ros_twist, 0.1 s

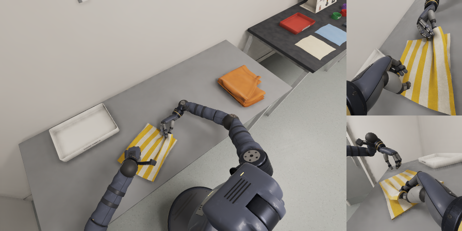R 511 -155 847, -56 67 -50, 59 74 33, 0, tips 14 38 126, 21 52 126, 4 54 127, -13 48 121, -28 49 109. L 512 61 890, 0 0 -100, -80 60 0, 26, tips 15 -26 125, 21 -68 126, 4 -67 126, -13 -67 122, -28 -69 109. Base. Camera 177 139 1817, 36 -37 -86, -72 -69 0

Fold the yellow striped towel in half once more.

right_twist: {linear: {x: -0.012, y: 0.008, z: 0.027}, angular: {x: 0.00, y: 0.00, z: 0.00}}
right_gripper: {position: 0.000}
right_thumb: {thumb_x: 0.000, thumb_y: 0.000, thumb_z: 0.000}
right_index: {index_x: 0.000, index_y: 0.000, index_z: 0.000}
right_middle: {middle_x: 0.000, middle_y: 0.000, middle_z: 0.000}
right_ring: {ring_x: 0.000, ring_y: 0.000, ring_z: 0.000}
right_little: {little_x: 0.000, little_y: 0.000, little_z: 0.000}
left_twist: {linear: {x: 0.000, y: 0.000, z: 0.000}, angular: {x: 0.00, y: 0.00, z: 0.00}}
left_gripper: {position: 0.026}
left_thumb: {thumb_x: 0.000, thumb_y: 0.000, thumb_z: 0.000}
left_index: {index_x: 0.000, index_y: 0.000, index_z: 0.000}
left_middle: {middle_x: 0.000, middle_y: 0.000, middle_z: 0.000}
left_ring: {ring_x: 0.000, ring_y: 0.000, ring_z: 0.000}
left_little: {little_x: 0.000, little_y: 0.000, little_z: 0.000}
cmd_vel: {linear: {x: 0.000, y: 0.000}, angular: {z: 0.00}}
